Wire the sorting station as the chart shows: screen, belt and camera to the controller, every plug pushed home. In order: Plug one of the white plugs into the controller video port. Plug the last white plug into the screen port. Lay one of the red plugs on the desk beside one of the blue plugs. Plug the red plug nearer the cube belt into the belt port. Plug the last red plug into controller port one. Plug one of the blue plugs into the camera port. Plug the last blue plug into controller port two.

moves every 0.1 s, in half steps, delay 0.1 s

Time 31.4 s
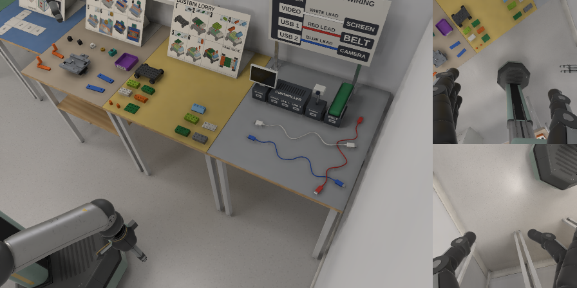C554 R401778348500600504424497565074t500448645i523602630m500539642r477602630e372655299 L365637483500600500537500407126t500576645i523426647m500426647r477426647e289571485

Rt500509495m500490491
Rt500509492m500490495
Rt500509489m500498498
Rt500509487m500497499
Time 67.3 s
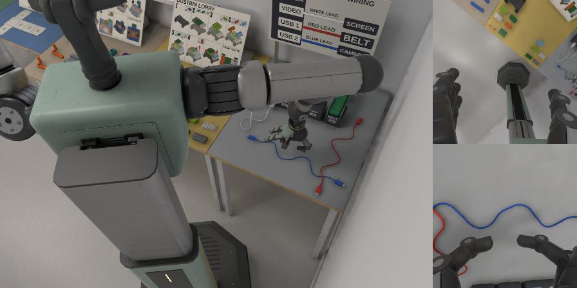C554 R546789448500600504413498550031t500475629i523602629m500524630r477602629e571655407 L374637499500600500600500506126t500576645i523426647m500426647r477426647e348571428

R555508401500504500500
R557518398500504500500
R556526403
R544528421500502500500
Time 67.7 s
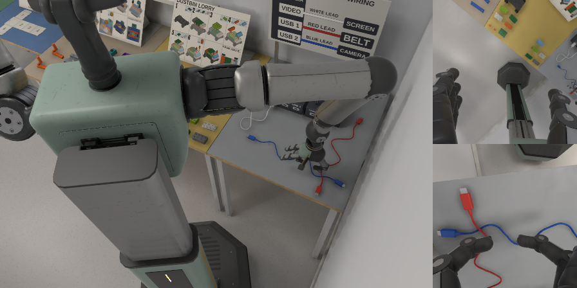C554 R559792426500600504415498552031t500475629i523602629m500524630r477602629e573649397 L374637499500600500600500506126t500576645i523426647m500426647r477426647e348571428

R532526439
R521520459
R511512476
R504504488
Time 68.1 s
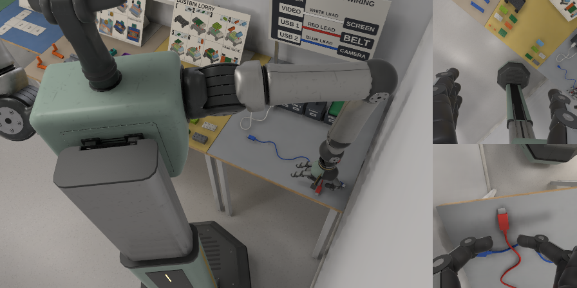C554 R567798412500600504415498553031t500475629i523602629m500524630r477602629e572650397 L374637499500600500600500506126t500576645i523426647m500426647r477426647e348571428

hold
hold
hold
R496504500500502500500
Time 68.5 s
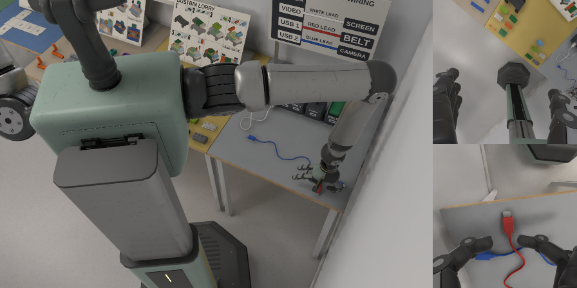C554 R567798411500600504415498553031t500475629i523602629m500524630r477602629e572651397 L374637499500600500600500506126t500576645i523426647m500426647r477426647e348571428

R492512500500504500500
R490522500500506502500
R490526500500506502500
R492524498
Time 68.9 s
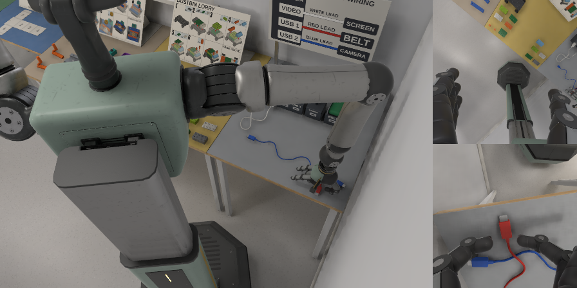C554 R566802411499600504417497556031t500475629i523602629m500524630r477602629e572654399 L374637499500600500600500506126t500576645i523426647m500426647r477426647e348571428

R494520498
R496514498
R498508498
hold
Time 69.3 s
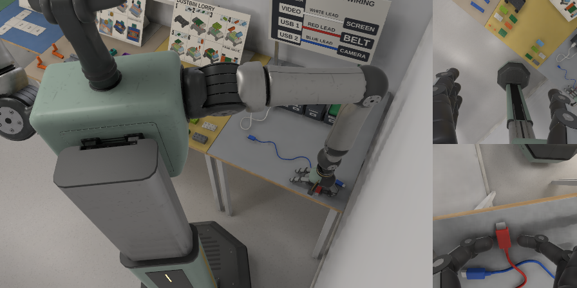C554 R565807411499600504418497557031t500475629i523602629m500524630r477602629e571658401 L374637499500600500600500506126t500576645i523426647m500426647r477426647e348571428

hold
hold
R500500498
R500502498
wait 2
R498500500t500501500m500499500
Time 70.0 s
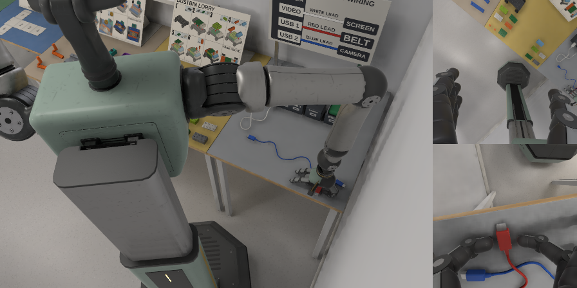C554 R565807411499600504418497557031t500475629i523602629m500524630r477602629e571659401 L374637499500600500600500506126t500576645i523426647m500426647r477426647e348571428

R500500502t500504500m500495500
hold
R498498502502498500500
Rt500503500m500495500
hold
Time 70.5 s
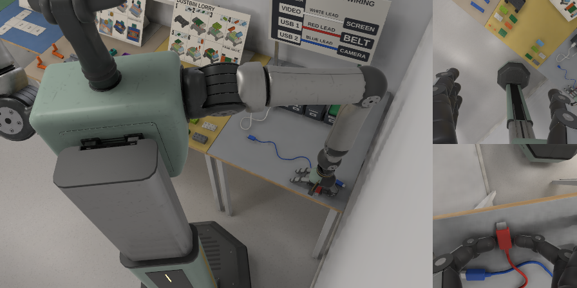C554 R565807412499600504417497556023t500478628i523602629m500520630r477602629e571659401 L374637499500600500600500506126t500576645i523426647m500426647r477426647e348571428

Rt500503500m500496500
Rt500503500m500495500
Rt500503500
Rt500504500m500495500
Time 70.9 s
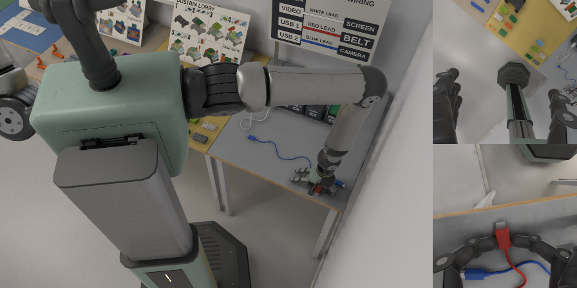C554 R565807412499600504417497556016t500481629i523602629m500515630r477602629e571659401 L374637499500600500600500506126t500576645i523426647m500426647r477426647e348571428

Rt500501499m500496498
Rt500507496i500498502m500487492r500496504
R496492498t500512492i500495504m500480485r500494505
R492482500500502500500t500514492i500494505m500479485r500494505
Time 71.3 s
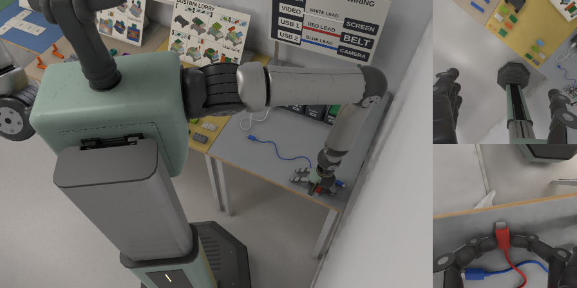C554 R565807412499600504417497556013t500482628i523602629m500513630r477602629e571659401 L374637499500600500600500506126t500576645i523426647m500426647r477426647e348571428

R478472505t500515492i500494505m500478485r500494505
R458466511500504500500i500494505r500494505
R434468518500506500500i500493505r500493505
R417474524502506502500i500493504m500477485r500493505
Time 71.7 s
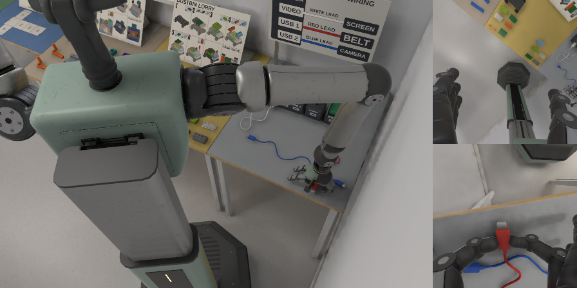C554 R560802413499600504418497557011t500483628i523595635m500512630r477595635e572655400 L374637499500600500600500506126t500576645i523426647m500426647r477426647e348571428

R401478529502508502500i500493504r500496503
R391482531500510502500i500493504r500496503
R387488533500510500500i500494504m500477484r500497501
R385492533500508500500i500494503r500499500
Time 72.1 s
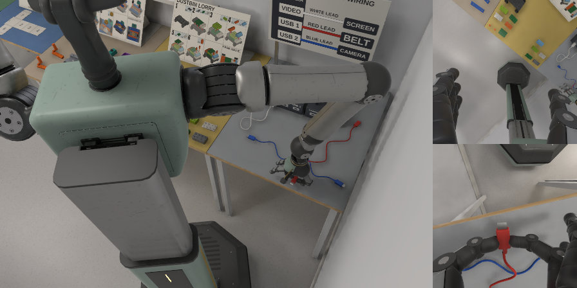C554 R540797419498600505422496562011t500484628i523587640m500512630r477589640e571656401 L374637499500600500600500506126t500576645i523426647m500426647r477426647e348571428

R389494531502508502500i500494503r500501499
R389496533502510502500i500494503e475554551
R387496531500510502500e468558561
R387496533502510502500
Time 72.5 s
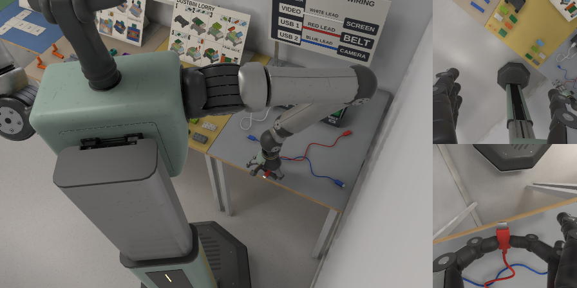C554 R515796427498600506427494568011t500484628i523580644m500512630r477584643e568666410 L374637499500600500600500506126t500576645i523426647m500426647r477426647e348571428

R389498533502512500500
R387498535502516500500
R387496539502520502500
R393496539502524504500e430560562
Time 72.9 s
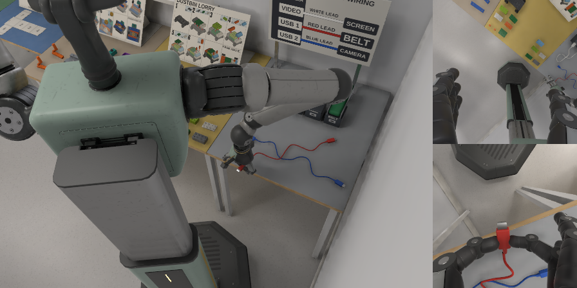C554 R491796435498600508433493574011t500484628i523578645m500512630r477584643e558680423 L374637499500600500600500506126t500576645i523426647m500426647r477426647e348571428

R413496538506536504500e437550548
R445498537508548502500e457536525
R485500534508556504500e484518502
R523500531510558504500e512498486
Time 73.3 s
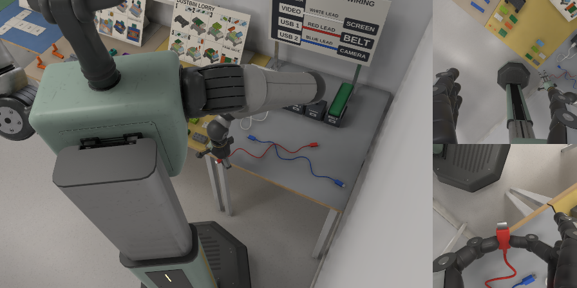C554 R472795444498599512456488589011t500484628i523578645m500512630r477584643e545691433 L374637499500600500600500506126t500576645i523426647m500426647r477426647e348571428

R549498533512558502500
R563498534512558500500
R569502532510556500500
R569504530510550500500
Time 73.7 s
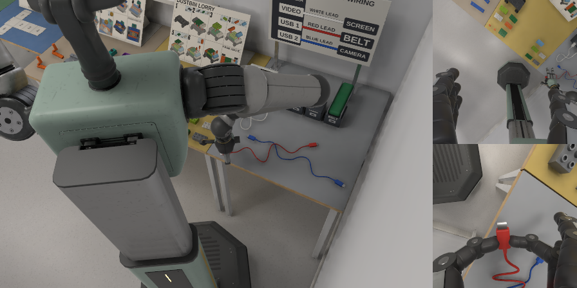C554 R481795452503598520499480598011t500484628i523578645m500512630r477584643e549690428 L374637499500600500600500506126t500576645i523426647m500426647r477426647e348571428

R565510530508542498500
R555520525506534498500
R536530515504520498500
R518534508e494506504
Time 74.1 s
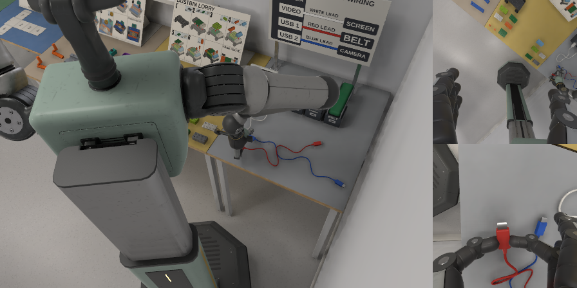C554 R495798459511597523530475592011t500484628i523578645m500512630r477584643e553687424 L374637499500600500600500506126t500576645i523426647m500426647r477426647e348571428

R506528502502502500500
R500516500
hold
hold
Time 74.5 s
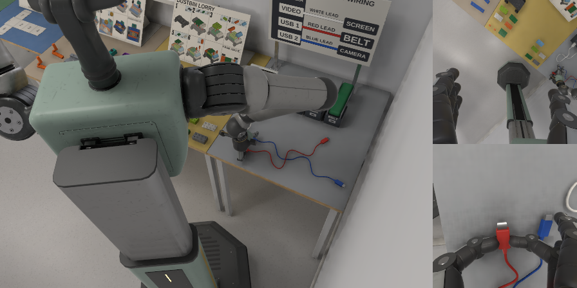C554 R498804460512596523534474590011t500484628i523578645m500512630r477584643e552689424 L374637499500600500600500506126t500576645i523426647m500426647r477426647e348571428

hold
hold
R500500498
hold
hold
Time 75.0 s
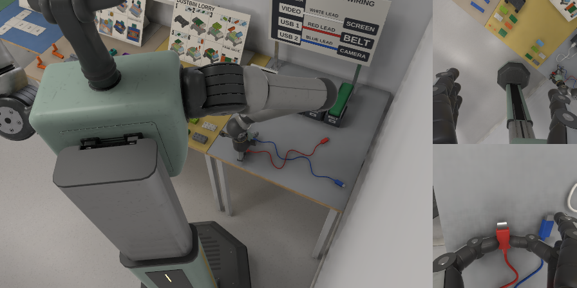C554 R498804460512596524534474590011t500484628i523578645m500512630r477584643e552689424 L374637499500600500600500506126t500576645i523426647m500426647r477426647e348571428

hold
R500498498498500500500t500507496m500487493r500502499
R500498498496500502500t500499500m500499500r500501500
R500498500496500502500m500501500
R500496500496500500500t500499500
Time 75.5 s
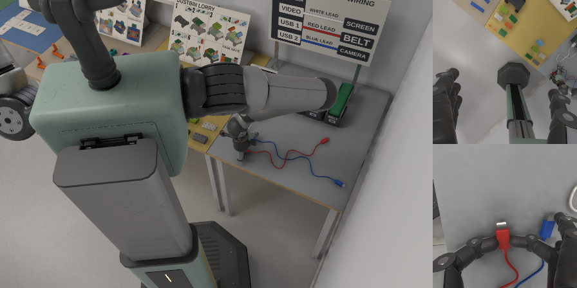C554 R498805460511597522534476591013t500483628i523578645m500513631r477585643e552689424 L374637499500600500600500506126t500576645i523426647m500426647r477426647e348571428

R498494500494500502500t500499500r500499500
R498490498494500502500i500502499m500501500r500501500
R500484498t500495500i500506497m500506499r500504498
R502478498500498500500t500490501i500514493m500511499r500511493
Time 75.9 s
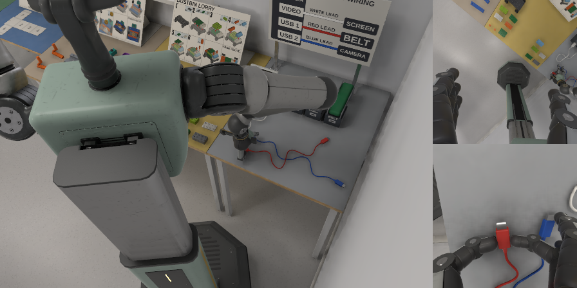C554 R498803460510598518534480592016t500481629i523578645m500515631r477584643e552688425 L374637499500600500600500506126t500576645i523426647m500426647r477426647e348571428

R510462502500496500500t500492500i500514492m500509499r500510493
R524448501498492500500t500496500i500513491m500505500r500506495
R554448503496482500500i500510492r500509493
R584454504494472502500i500510492
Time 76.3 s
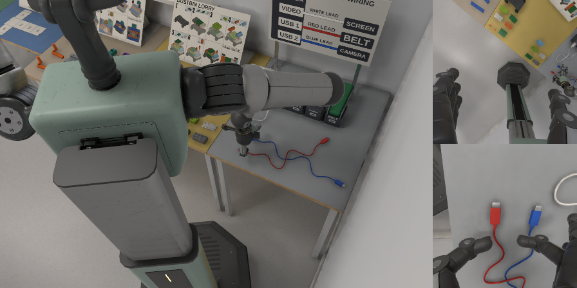C554 R502794460509598518529480594032t500474628i523593636m500524630r477592638e556683424 L374637499500600500600500506126t500576645i523426647m500426647r477426647e348571428

R602470507494466502500i500507495r500509493
R606486509494464502500i500504497r500506495
R612496509492462500500i500502499
R608498507492462500500
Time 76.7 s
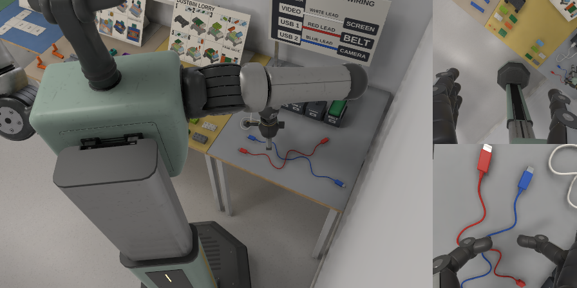C554 R525789462504599514504485599032t500474628i523602630m500524630r477601631e566669415 L374637499500600500600500506126t500576645i523426647m500426647r477426647e348571428

R612498507494460500500
R608498507494460498500r500501499
R608498507492460496500i500501499
R610502507492458496500i500502498
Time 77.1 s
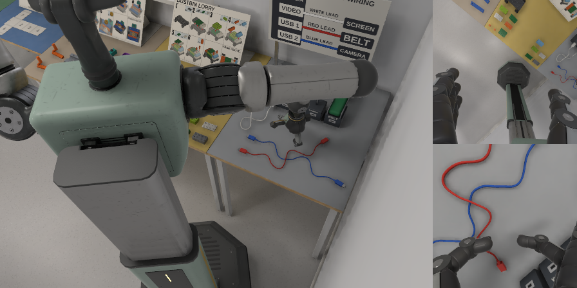C554 R549790464501600509474491596032t500474629i523601631m500524630r477602630e569662411 L374637499500600500600500506126t500576645i523426647m500426647r477426647e348571428

R606512507494462498500e494504518
R604524507496466498500e491518524
R582530506498476496500
R562534500496484496500
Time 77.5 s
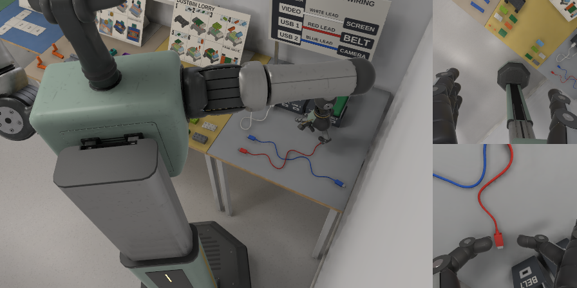C554 R572794466500600505449496586032t500474629i523601631m500524630r477601630e568662413 L374637499500600500600500506126t500576645i523426647m500426647r477426647e348571428

R538524501498490498500
R520516499
R508506498
hold
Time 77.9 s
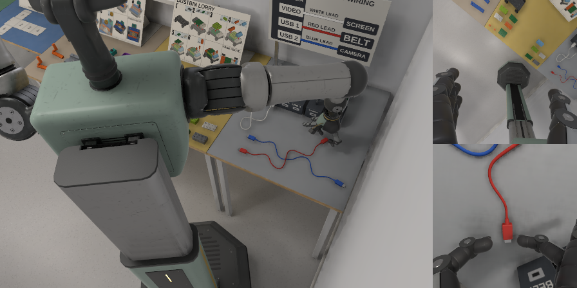C554 R580799466501600504444497583032t500474629i523601631m500524630r477601630e565668417 L374637499500600500600500506126t500576645i523426647m500426647r477426647e348572428

hold
R490500500502494498500
R484504500502490498500
R486514498500492500500
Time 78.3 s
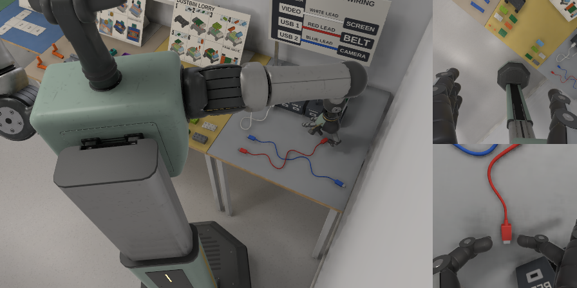C554 R579800466502600505442497581032t500474629i523601631m500524630r477601630e565668417 L374637499500600500600500506126t500576645i523426647m500426647r477426647e348572428

R490526498500496500500
R494528498
R498524498
R500516498
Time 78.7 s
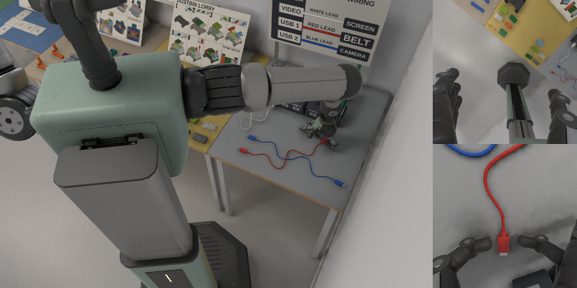C554 R577806466501600504440497580032t500474629i523601631m500524630r477601630e563673419 L374637499500600500600500506126t500576645i523426647m500426647r477426647e348572428

R498508498
hold
Rt500500501
hold
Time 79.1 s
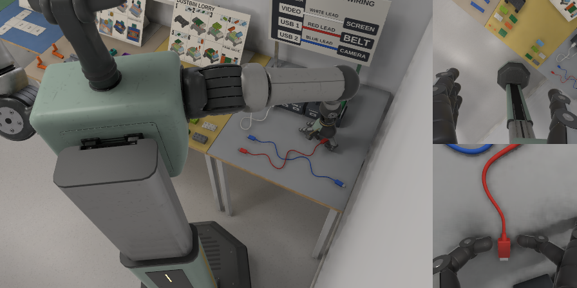C554 R577807466502600504440498580031t500475628i523601631m500524630r477601630e562674419 L374637499500600500600500506126t500576645i523426647m500426647r477426647e348572428

hold
Rt500503501i500502498m500497501
R500500500500502500500t500504501m500496501
Rm500495501
Rt500503500m500495500
Rt500503500m500495500
Rm500495500
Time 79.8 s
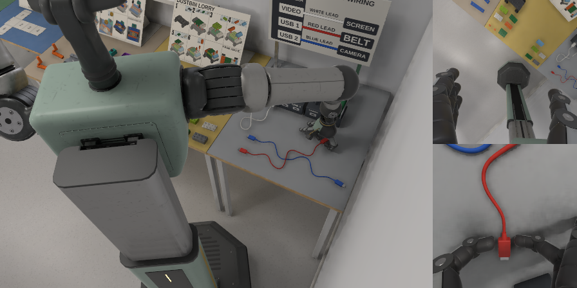C554 R578807466502600504440498580023t500478629i523600631m500519631r477601630e562674420 L374637499500600500600500506126t500576645i523426647m500426647r477426647e348572428

Rt500503500m500495500
Rm500495500
Rt500503500m500495500
Rt500499501m500500501
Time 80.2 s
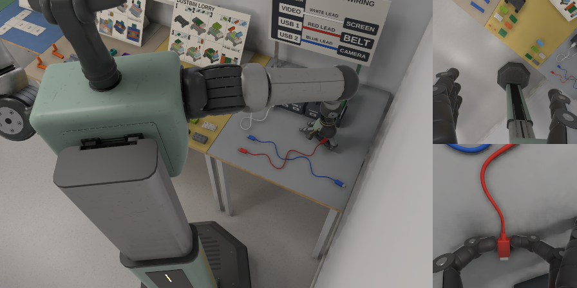C554 R578807466502600504440498580014t500481628i523600631m500513630r477601630e562674420 L374637499500600500600500506126t500576645i523426647m500426647r477426647e348572428

Rt500504498i500501499m500492496r500499500
R498498498t500510495i500498502m500484490r500497503
R498490498t500514492i500495504m500478484r500494505
R498478498i500493506m500480486r500494505
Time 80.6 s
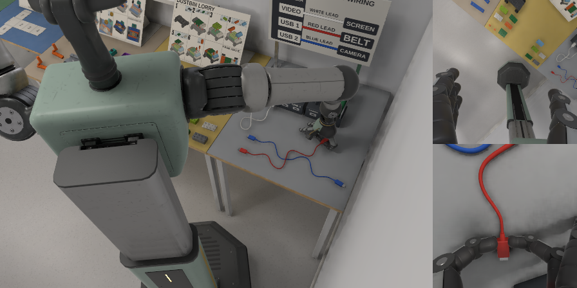C554 R577807466501600504440498580012t500482628i523599632m500511630r477598633e562674420 L374637499500600500600500506126t500576645i523426647m500426647r477426647e348572428

R498460498502498500500t500515492i500492506m500478485r500493505
R498444500502494500500i500493505r500494504
R502436502500480500500i500494504r500496503
R502442502500464502500i500495503m500477484r500495503
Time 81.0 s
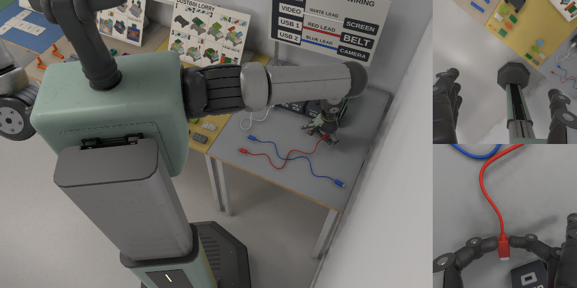C554 R578798467502600505437497578011t500483628i523591639m500512630r477591639e566668416 L374637499500600500600500506126t500576645i523426647m500426647r477426647e348572428

R502472504502452502500
R506504510502446502500i500496502r500497502
R515526526500458502500i500496502r500497502
R523534539500480500500i500496502r500497502
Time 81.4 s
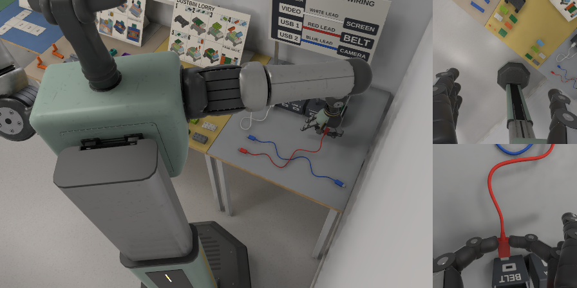C554 R579794469498600506414495551011t500483628i523586642m500512630r477587641e567664415 L374637499500600500600500506126t500576645i523426647m500426647r477426647e348572428

R519528536500492500500i500496502r500499501
R513514524i500496502
R506502510
R500498500i500497501r500503498
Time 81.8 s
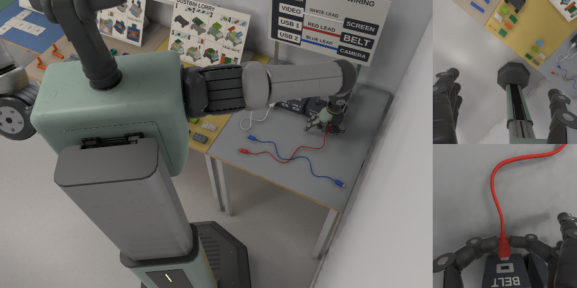C554 R583800476497600505411495545011t500483628i523581644m500512630r477586642e561672423 L374637500500600500600500506126t500576645i523426647m500426647r477426647e348572428

hold
Ri500497501
R500498500
R502502508502502498500
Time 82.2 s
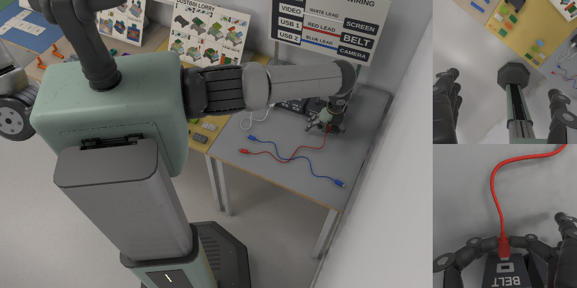C554 R583800476497600506411495545011t500483628i523578645m500512630r477587641e561673424 L374637499500600500600500506126t500576645i523426647m500426647r477426647e348571428

R506504514504504498500
R506502514
R506498512
R504496508
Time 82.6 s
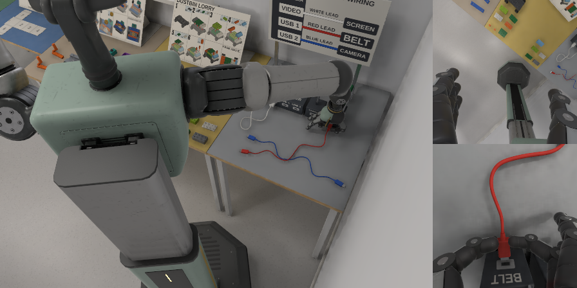C554 R585801479498600507412495547011t500483628i523578645m500512630r477587641e560675425 L374637499500600500600500506126t500576645i523426647m500426647r477426647e348572428

R502496506
R502498506
R502498506
R502496506
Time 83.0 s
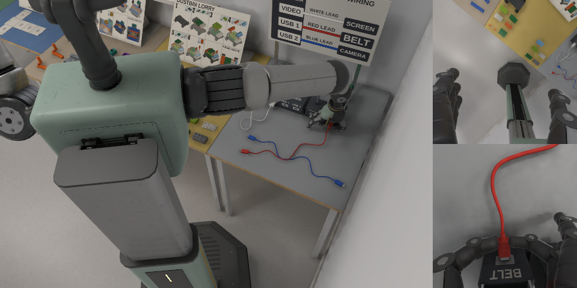C554 R586801481498600507412495547011t500483628i523578645m500512630r477587641e558676428 L374637499500600500600500506126t500576645i523426647m500426647r477426647e348572428

R502496506500496498500
R502496508502494498500
R504494512504494498500
R504494514506494498500
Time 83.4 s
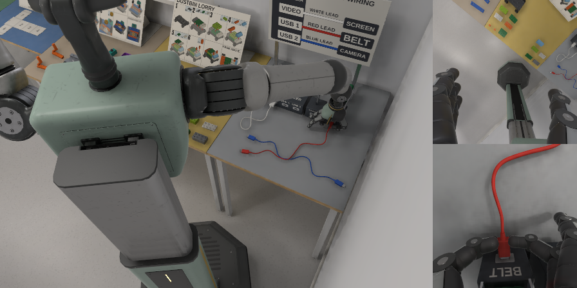C554 R586801481499600507411496545011t500483628i523578645m500512630r477587641e557677429 L374637499500600500600500506126t500576645i523426647m500426647r477426647e348572428

R504494518506494498500
R506494518506496498500
R504496516506498498500
R504494518
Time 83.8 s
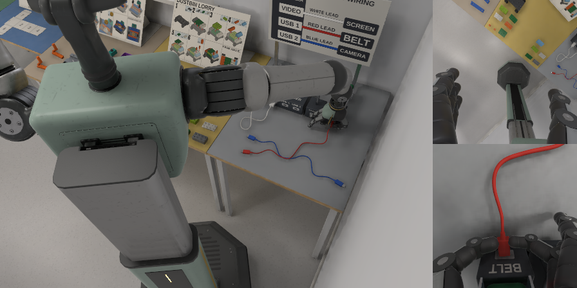C554 R587801482500599510409496541011t500483628i523578645m500512630r477587641e557677428 L374637499500600500600500506126t500576645i523426647m500426647r477426647e348572428

hold
R500494510500500500500
R496496502496500502500
R492496496496498502500
